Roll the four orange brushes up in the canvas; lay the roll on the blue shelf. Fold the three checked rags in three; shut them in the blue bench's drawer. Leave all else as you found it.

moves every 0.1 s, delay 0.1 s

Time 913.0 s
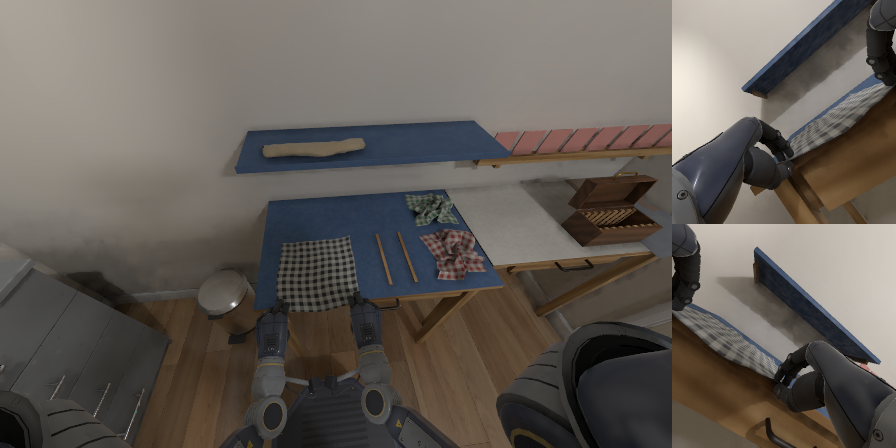C549 R511657315491564576490423563002t515540623i524557625m506557625r490541559l479541554e572618210 L462657311493564577503577436003t515462623i523443625m506443625r490458560l479460555e425616195 E494549

R500501500501500500500r500500502 L500501500501500500500r500500502l500500502
R500502500505500500500t500498501r500500502l500500502 L500502499505500501500i500501500l500500502
R501503499511500501500t500498501m500500501r500499503 L500504498510500501500i500501500m500500501r500500502l500501502
R501504498514500501500t500498501i500500501m500501500r500498504 L500504497514500501500i501500500m500499501r500502503l500501503e497507513
R500504497514501501500l500500502 L500504497514500502500i500500499r500501503e500508513
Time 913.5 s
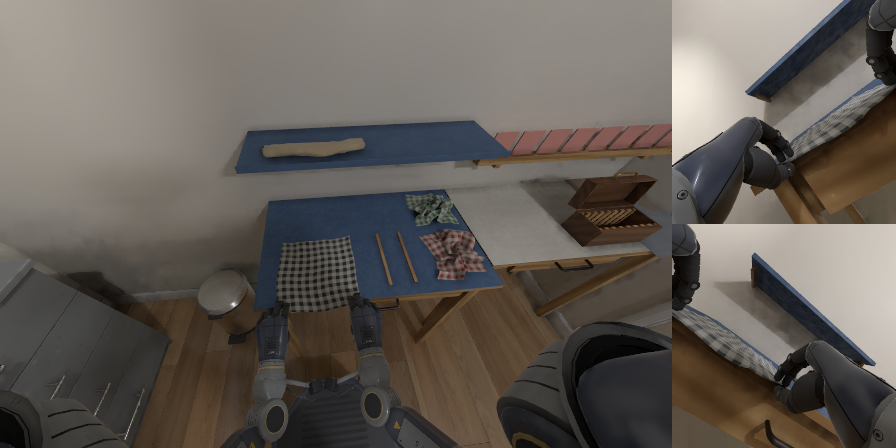C549 R511658315491555583491416554005t515537624i524558625m506557626r490541562l478541556e574620215 L462658310492555583502584445006t515463624i524442626m506443625r490459563l479461557e423618199 E494549

R500503498509500501500r500500502 L501503498509500501500e501506510
R500501500504500501500i500499499r500501502 Li499501500
R500500500501500500500l500500501 L500500500501500500500m501501499r500500501
hold
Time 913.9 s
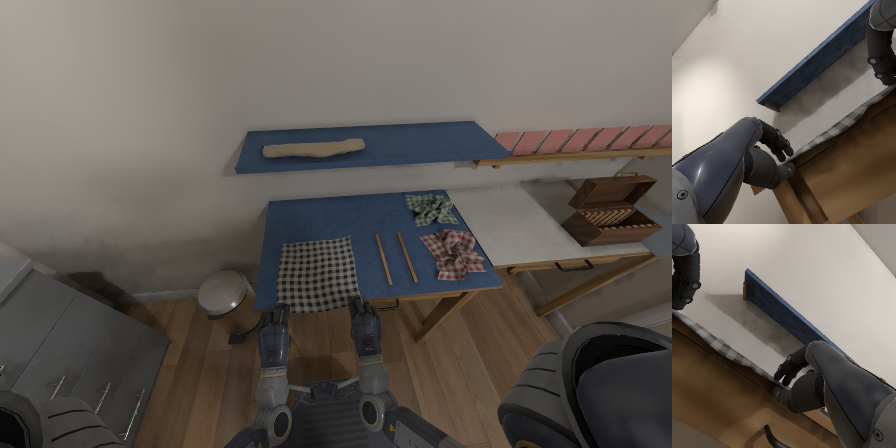C549 R511658314491545589492411544007t515536624i524558626m506558625r490540565l478541557e573622217 L462659309492545589501589455007t515464624i524441625m506441626r490460565l478461559e423619202 E494549

hold
Rl501499501 Lm500501499
Li500502499
Ri499499500
Rt500505500i500495500m500496500l500499501 Lt500495500i500506500m499504501
R500500499502500500500 L501500499502500500500i500505500
R500499499503500500500i500494500m500495500 L501500498503501501500t500495500i500506500m500505500
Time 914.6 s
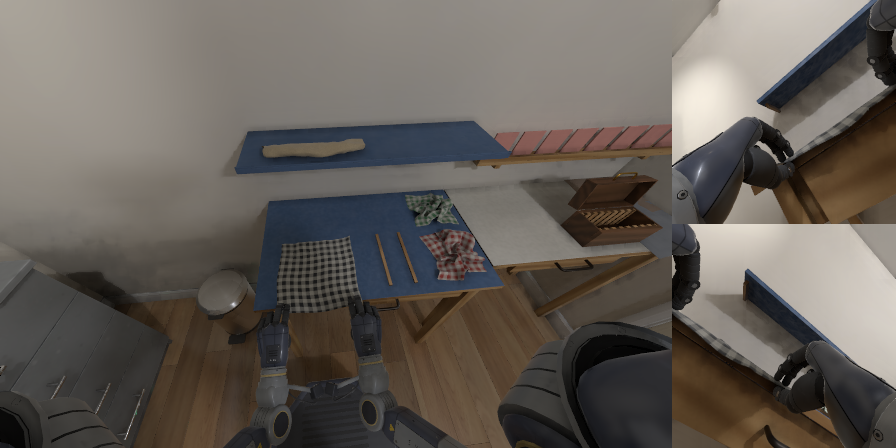C549 R511658314491544589492410544003t515538624i524557626m506556625r490540566l479539559e573622218 L462658310492544589501590456002t515461624i524444626m506444626r490460566l478461559e423620202 E494549

R500499499503500501500t500505500i499493499m500495500 L500500499503501501500t500495500i500508499m500506499
R500500499503500501500t500505500i499493499m500494500 L500500499503500500500t500493499m500507499
R500500499502500500500t500506499i500494498m500494499 Lt500493499m500507499
R500500500t500504498i499497499m499497498 Lt500495498m500503498
